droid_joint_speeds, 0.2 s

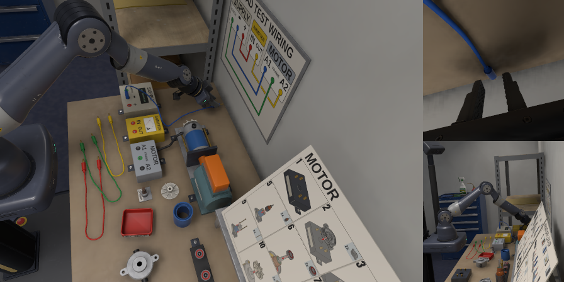R joints -17 66 62 -45 13 -126, 755 183 32, 69 6 -72, -7 100 1, 29. Torso joints 541. Base. Camera 430 -483 765, 28 53 -80, 94 -31 12

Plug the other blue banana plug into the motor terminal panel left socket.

[0.00, 0.05, -0.06, -0.13, -0.01, 0.02, 0.74, 0.000, 0.000, 0.000, 0.00]
